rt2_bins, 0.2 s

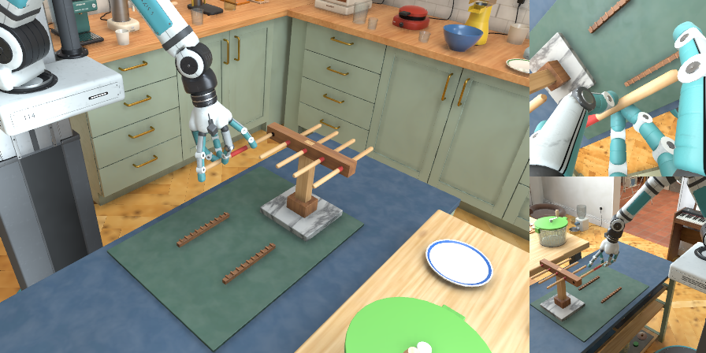R 519 254 245, 24 10 -97, -97 0 -24, 8, tips 0 -12 147, 89 -29 145, 7 10 147, -7 10 146, -90 -29 145. Base. Camera 1232 -384 857, -54 62 -57, 73 68 5

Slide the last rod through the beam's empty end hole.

0 127 130 127 128 126 126 255 128 128 128 128 128 128 128 128 128 128 128 128 128 128 128 128 128 128
